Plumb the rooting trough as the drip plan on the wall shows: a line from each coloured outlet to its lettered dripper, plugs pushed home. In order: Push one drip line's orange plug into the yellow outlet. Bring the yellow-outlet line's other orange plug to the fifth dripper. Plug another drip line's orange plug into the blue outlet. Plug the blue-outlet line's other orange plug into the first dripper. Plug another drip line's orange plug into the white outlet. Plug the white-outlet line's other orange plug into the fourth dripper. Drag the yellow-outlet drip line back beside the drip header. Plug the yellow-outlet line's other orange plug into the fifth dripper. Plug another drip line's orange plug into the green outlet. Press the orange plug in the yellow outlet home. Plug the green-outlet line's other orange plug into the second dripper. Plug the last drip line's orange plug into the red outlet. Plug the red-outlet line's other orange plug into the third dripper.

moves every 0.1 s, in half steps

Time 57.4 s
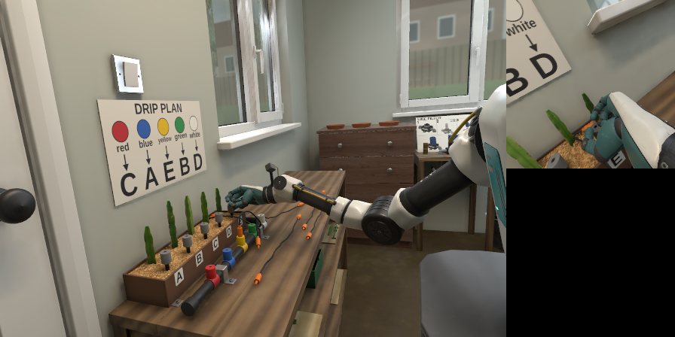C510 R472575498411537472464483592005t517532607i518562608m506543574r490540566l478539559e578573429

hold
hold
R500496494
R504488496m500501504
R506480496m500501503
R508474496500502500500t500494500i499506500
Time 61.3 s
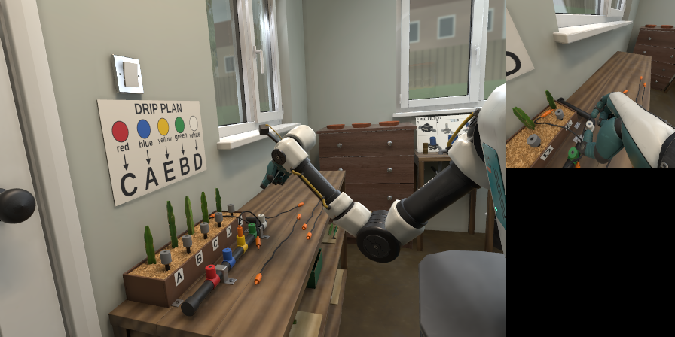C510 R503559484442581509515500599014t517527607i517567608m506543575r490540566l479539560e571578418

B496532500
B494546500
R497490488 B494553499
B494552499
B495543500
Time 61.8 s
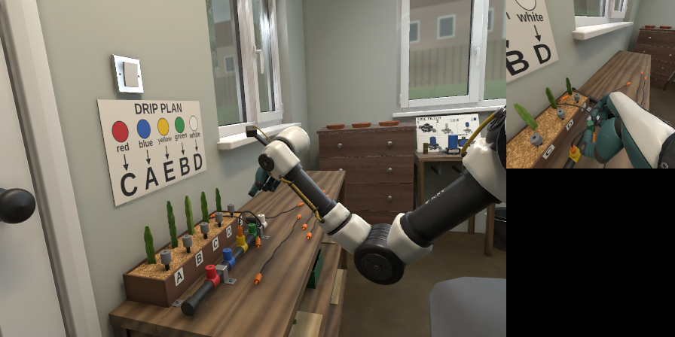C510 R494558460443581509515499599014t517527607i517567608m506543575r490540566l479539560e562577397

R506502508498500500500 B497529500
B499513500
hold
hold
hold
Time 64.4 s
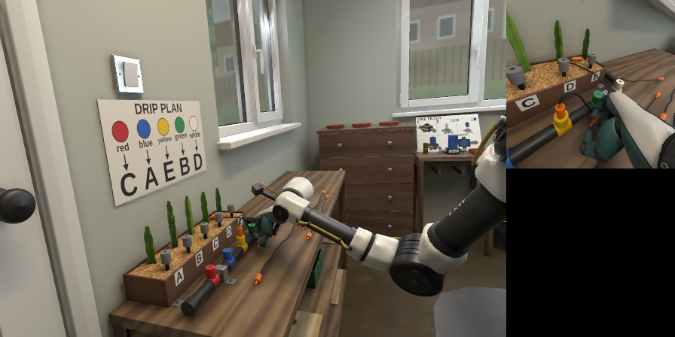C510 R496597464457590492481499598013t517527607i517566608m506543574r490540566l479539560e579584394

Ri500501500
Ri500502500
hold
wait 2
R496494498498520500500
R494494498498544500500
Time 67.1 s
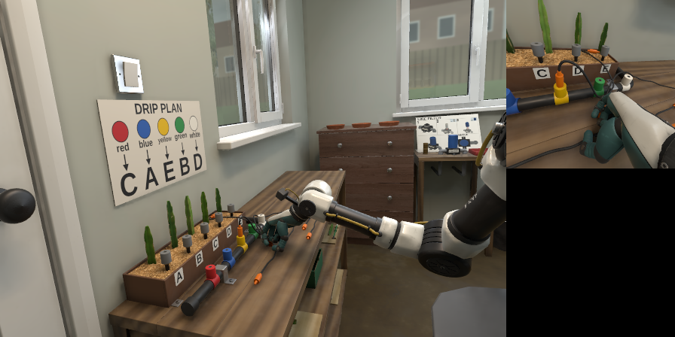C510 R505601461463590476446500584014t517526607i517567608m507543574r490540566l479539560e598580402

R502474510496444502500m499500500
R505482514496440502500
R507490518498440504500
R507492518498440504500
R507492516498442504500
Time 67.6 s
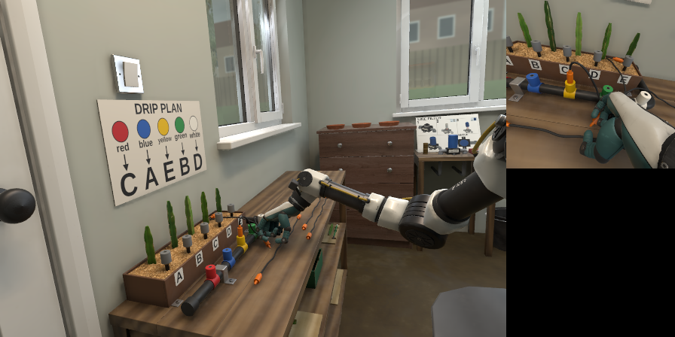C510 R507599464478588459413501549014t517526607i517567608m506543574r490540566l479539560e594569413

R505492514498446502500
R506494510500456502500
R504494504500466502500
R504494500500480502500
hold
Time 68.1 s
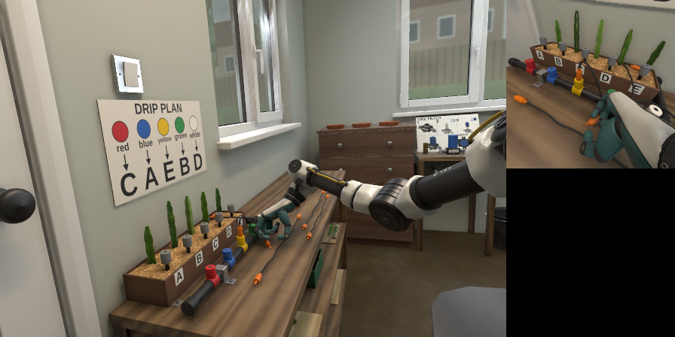C510 R508598467489587452402500522014t517526607i517567608m506543574r490540566l479539560e580559417

hold
hold
hold
R497494486
R493494472
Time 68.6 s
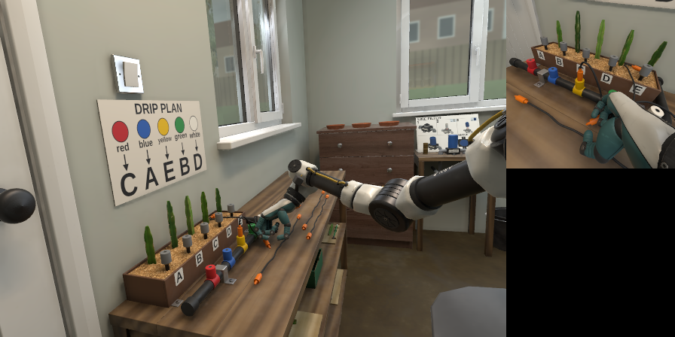C510 R508598466489587452402500522014t517526607i517567608m506543574r490540566l479539560e580559417

R488492449500504498500
R485492433
R478490413500506500500
R474490401500506502500
R473490393500506500500
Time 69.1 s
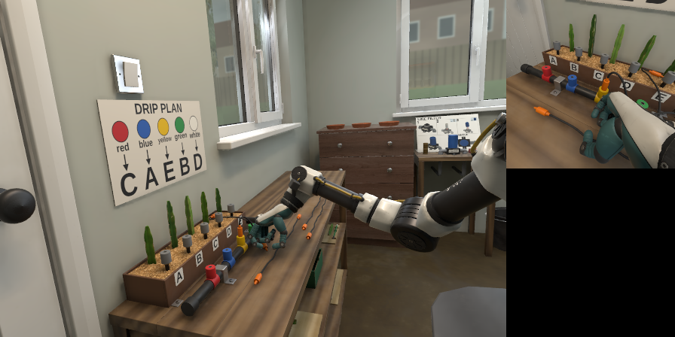C510 R503597447487588454403500526014t517526607i517567608m506543574r490540566l479539560e589570412

R473488393500506500500
R472488399500506500500
R476490407500506500500
R479496423500506500500
R485504439
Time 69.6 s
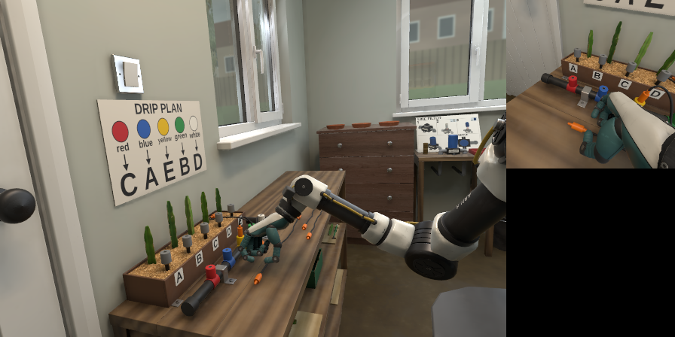C510 R497596426485588455405500531014t517526607i517567608m506543574r490540566l479539560e591580401

R490512462498504500500
R495516480
R500512494500502500500
hold
hold
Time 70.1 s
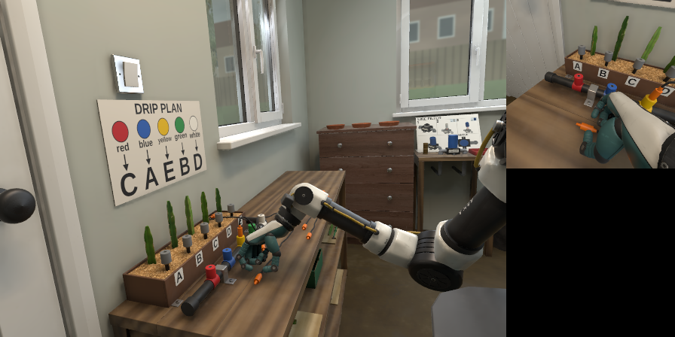C510 R496599422484588454406500533014t517526607i517567608m506543574r490540566l479539560e590584396

R500496498
hold
hold
hold
hold
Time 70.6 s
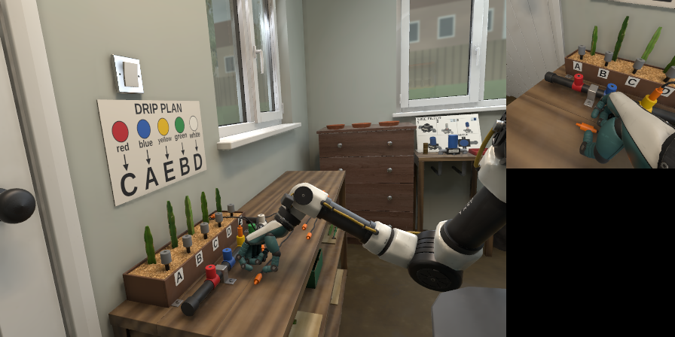C510 R496599422485588454406500533014t517526607i517567608m506543574r490540566l479539560e590584396

hold
hold
hold
R500508498
R500520498
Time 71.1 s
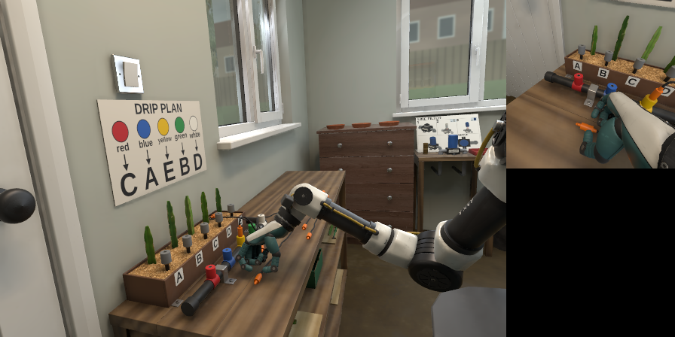C510 R496600422485588455406500533014t517526607i517567608m506543574r490540566l479539560e590584396

R500526498
R500520498500500502500
R500510496
hold
hold
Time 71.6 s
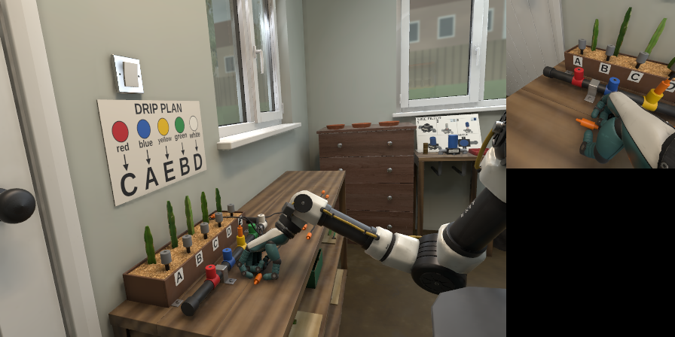C510 R496604422484588454405500533014t517527607i517567608m506543574r490540566l479539560e591585394

Rt500505500i500495500
hold
Ri501495500
Ri501495500
Rt500501500i501495500
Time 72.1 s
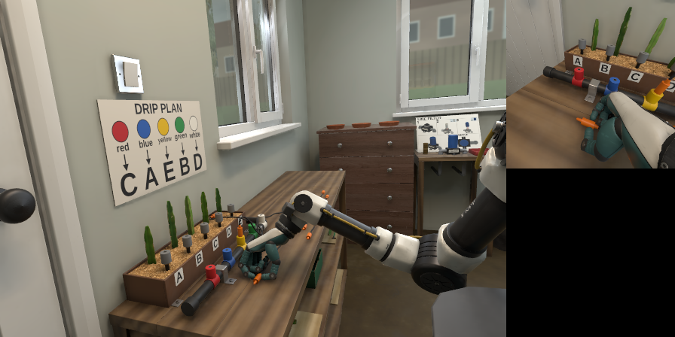C510 R496604422484588454405500533005t518532607i518561608m506543574r490540566l479539560e591585394

Rt500502500i500495500
Rt500503500i500495500
Rt500504498i500495498r500500499
Rt501515492i503485491m500500497r500500497l500500498
Rt503524484i505478483
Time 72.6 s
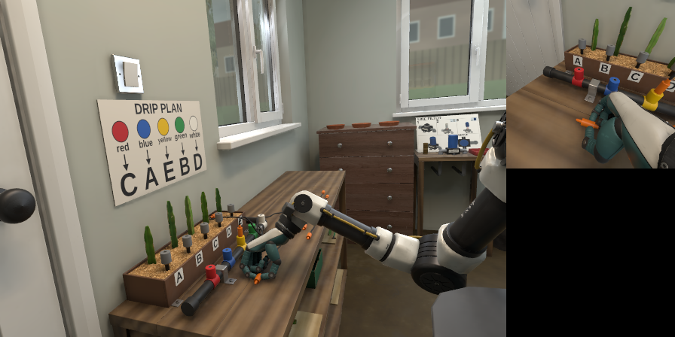C510 R496604422484588454405500533001t517534606i519557608m506543572r490540565l479539558e591585394

Rt503520489i504482488m500500497r500500497l501500497
Rt502515492i503485491m500500497r500500497
Rt501512494i502487493m500500497r500500497l501501498
Rm500500497r500500497l500500498
Rt502512493m500500497r500500497l500500498
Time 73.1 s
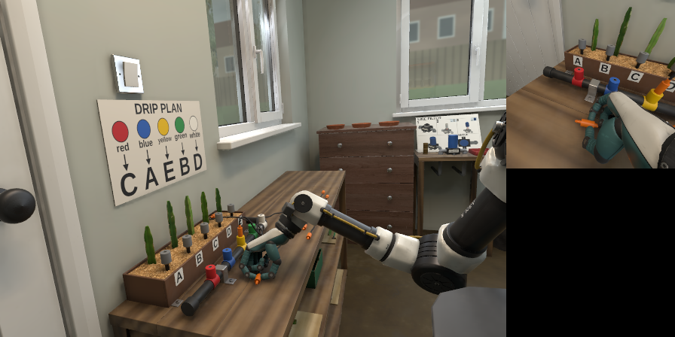C510 R496604422484588454406500533001t517534607i522557608m506543568r490540560l479540555e591585394

hold
Rt502513493m500500497r500501497l500501498
hold
R500498498
Rm500501498r499501499l500501499
hold
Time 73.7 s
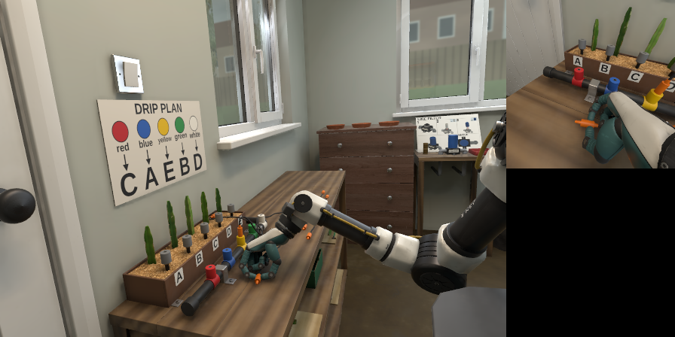C510 R496604422484588454405500533002t517534607i522557608m506544563r490541557l478541552e591585394

Rt503516491i500485490m500501499r500502499l500501499
Rt504519489i501483488
Rt504521487i502481486
Rt504523485i505479485
Rt504525482i505477482
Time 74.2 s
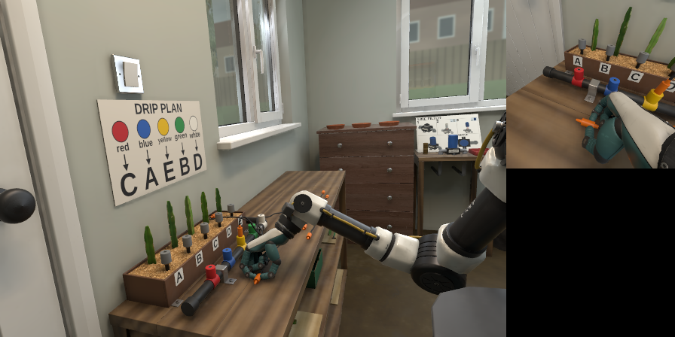C510 R495604422484588454405500533001t518534606i518557608m506545563r490542556l478542551e591585394

Rt505526481i506476481
R500494498t504522486i505479485m500501498r499501499l500501499
R500484498t503518489i504482488r499501498l500501498
R500468498502498500500t502514492i503486491m500501498
R498452500506496502500t502512493i503488492r500501499
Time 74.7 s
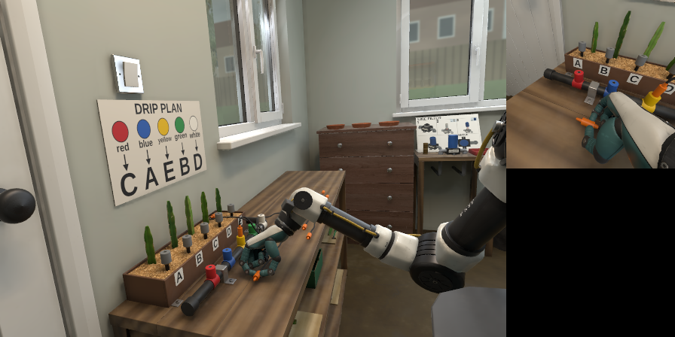C510 R495601422484588455405500532002t518535606i518557608m506546561r490543554l478543550e590585395

R494448502514492505500m500500501r500501500l500499500
R490452504526486507500
R488458503538480510500
R484458505545476514500
R484458505549474516500t501512494r500499501l501500501
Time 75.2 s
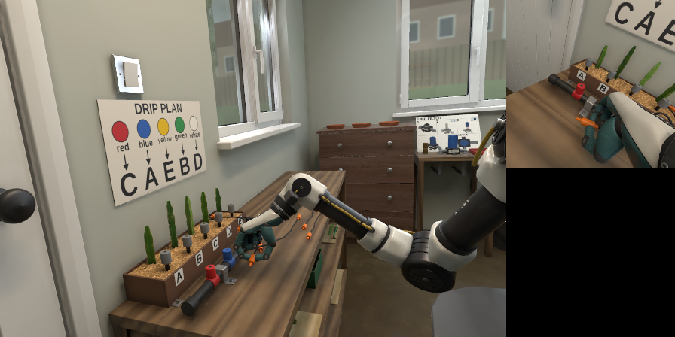C510 R492591425482596477402485516002t519534606i518557608m506546562r490544555l477542550e586584396

R484458507551472516500
R484456507551472514500
R482456507551472514500
R482458507551472516500
R484462507551472516500
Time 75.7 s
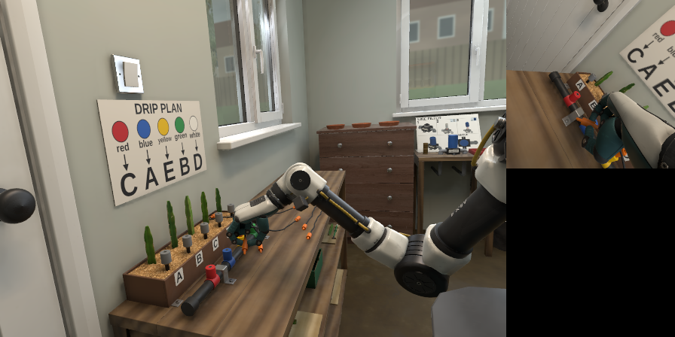C510 R488582429471595513405473484002t518534606i518557608m506546562r490543556l478542551e582584393

R484466507551472516500
R482470507551472514500
R480476507551472514500
R480482509551472516500
R480486509551472516500
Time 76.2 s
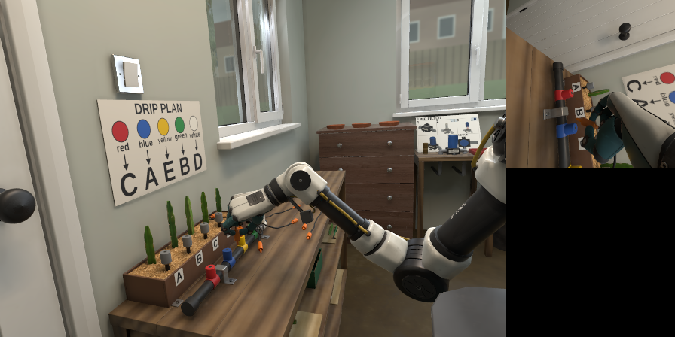C510 R482576432453578541416475452002t518534606i519557608m506546562r490543556l478542551e580585391

R480488509551472516500t501514493i503486492m500499501
R478490509551472516500t501513493i503487492
R479492511551472516500t501512494i503488493
R481498511545476514500
R483510511540480512500
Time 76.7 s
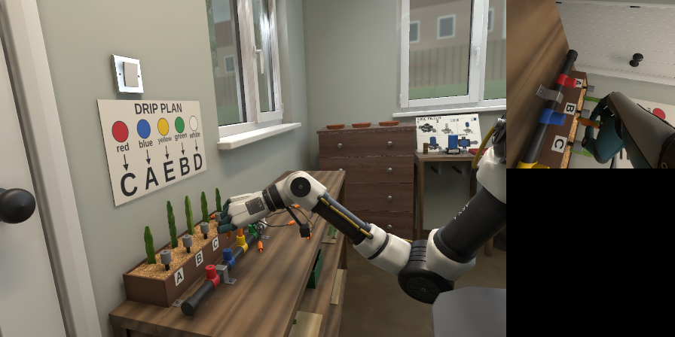C510 R477574436434551556432491428002t518534606i518557608m506545563r490543556l478542551e582586391

R486520507528486507500
R490526504516490505500
R496520500508494502500
hold
R500500498
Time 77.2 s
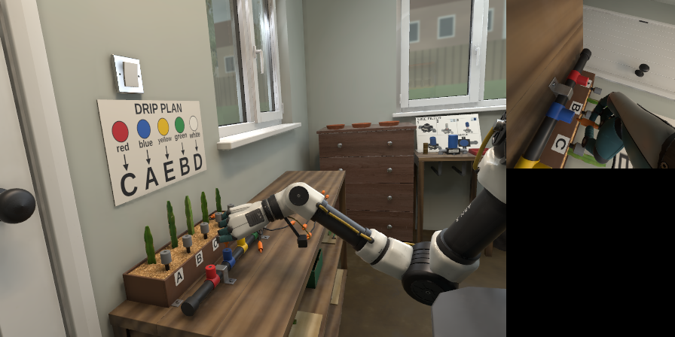C510 R475579437430543556436497423002t518534606i519557608m506545563r490543556l478542551e584587390

R500496498
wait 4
R500498496502500502500
R500500496504500502500
R500504496
R502504498
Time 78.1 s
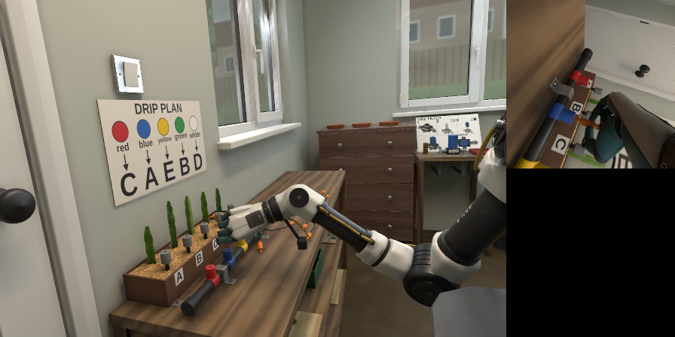C510 R474579437429542557436498423002t518534606i519557608m506545563r490543556l478542551e584587389

R502508498
R502512498
R502514498496500504500
R502512500494500506500
R502510502494502504500t501515492i503485491
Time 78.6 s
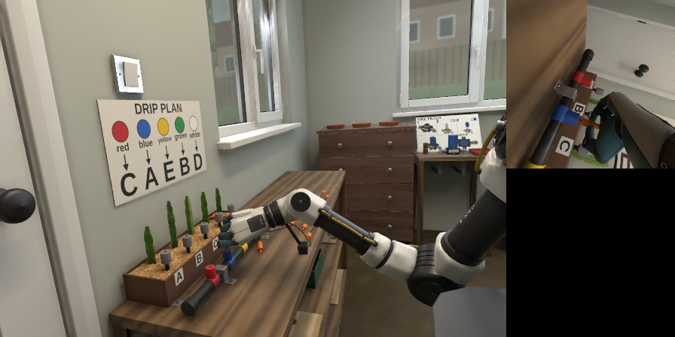C510 R475581437428541556437495423001t517534606i518557608m506545563r490543556l478542551e586588389

Rt502517490i504482488
Rt503520488i504480486
Rt504522486i505478484
Rt504524484i505476482
R502502498t505525483i506475481
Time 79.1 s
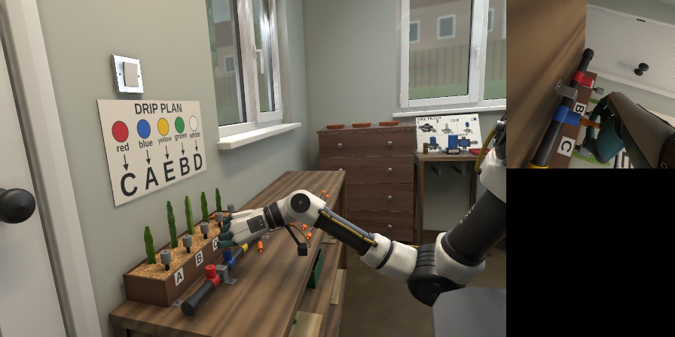C510 R475582437428542556436493424001t517535606i519557608m506545563r490543556l478542551e586588389

hold
Ri506475480
hold
R500510498496498504500
R500522498490498510500
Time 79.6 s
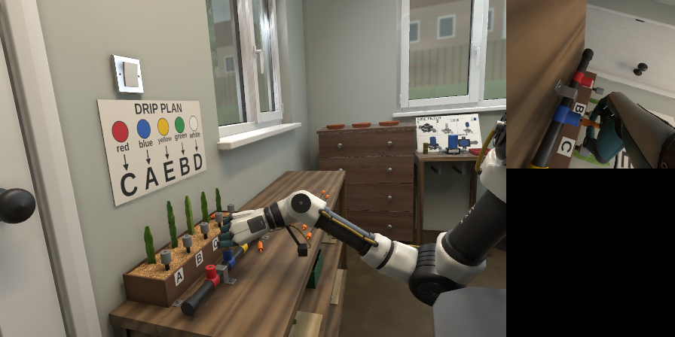C510 R475582437427541555437491423001t516535606i518557608m506545563r490543556l478542551e586588389

R502536498483500513500
R502546498479500513500
R502550498481500511500
hold
hold
